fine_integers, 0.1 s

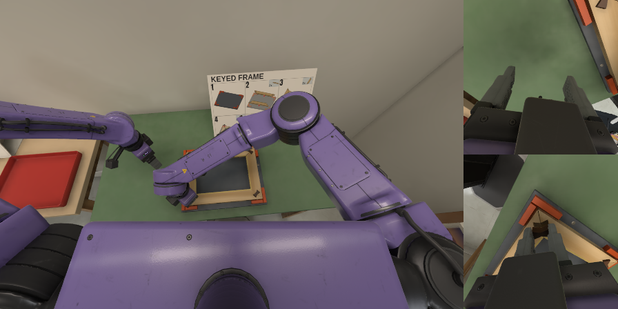R 244 160 72, 0 0 -100, 64 77 0, 25. L 384 315 107, 0 0 -100, -64 -77 -1, 80. Base. Head 0 64. Camera 112 0 708, 44 0 -90, 0 -100 0
24406,15970,7180,-10679,-29514,16,2479,38427,31500,10711,-29481,10701,-24,7957,0,0,0,-4,11191

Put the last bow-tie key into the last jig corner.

24413,15994,6767,-10679,-29517,19,0,38404,31520,10698,-29485,10699,-24,7957,0,1,-3,-2,11188
